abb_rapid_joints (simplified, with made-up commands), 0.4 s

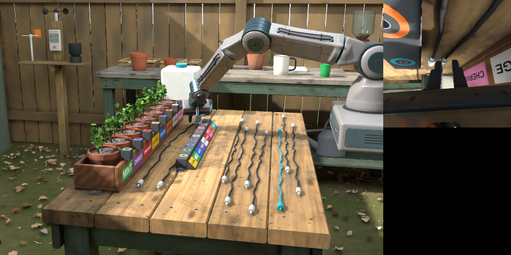R joints -5 74 -34 72 -27 21 -87, 716 -296 29, 24 -67 -70, 93 36 -1, 17. Torso joints 600. Base. Camera 324 1576 487, 20 -95 -25, -98 -21 1
MoveAbsJ [-5.1,74.3,-34.0,71.8,-27.1,21.1,-87.0], v10, fine, tool0;
g_MoveTo 17.0;
Set_torso [600.3];
Set_base [0.0,0.0,0.0];

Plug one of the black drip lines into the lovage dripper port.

MoveAbsJ [-4.4,75.9,-33.6,70.6,-27.2,20.1,-86.6], v40, fine, tool0;
